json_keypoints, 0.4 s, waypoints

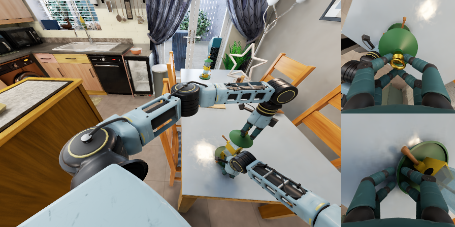R 515 45 22, 26 13 -96, 86 42 29, 12, tips 19 -14 131, 19 14 131, -19 13 131, -19 -14 131. L 578 60 264, -1 -5 -100, 100 -7 -1, 15, tips 19 15 130, 19 -16 130, -19 -6 130, -19 4 130. Base. Head 49 43. Camera 105 62 686, 48 55 -69, 75 -66 0
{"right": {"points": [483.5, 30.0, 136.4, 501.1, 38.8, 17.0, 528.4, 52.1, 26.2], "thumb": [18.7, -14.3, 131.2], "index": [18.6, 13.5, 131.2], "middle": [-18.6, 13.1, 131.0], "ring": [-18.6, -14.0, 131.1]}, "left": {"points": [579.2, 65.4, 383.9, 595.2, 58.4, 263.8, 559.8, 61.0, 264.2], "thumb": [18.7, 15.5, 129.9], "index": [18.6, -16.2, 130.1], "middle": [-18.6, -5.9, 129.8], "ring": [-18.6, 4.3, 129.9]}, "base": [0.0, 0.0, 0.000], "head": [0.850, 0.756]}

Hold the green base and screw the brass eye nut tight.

{"right": {"points": [485.5, 30.3, 130.7, 499.4, 38.0, 10.3, 531.1, 53.4, 20.6], "thumb": [18.7, -13.6, 131.6], "index": [18.6, 18.6, 132.2], "middle": [-18.6, 19.6, 133.0], "ring": [-18.6, -14.2, 131.4]}, "left": {"points": [576.2, 64.9, 381.1, 581.0, 55.0, 261.2, 562.3, 64.1, 261.5], "thumb": [18.6, 0.3, 123.8], "index": [18.6, 9.0, 117.6], "middle": [-18.6, 15.9, 116.6], "ring": [-18.6, -17.3, 115.9]}, "base": [-0.2, 0.0, 0.000]}
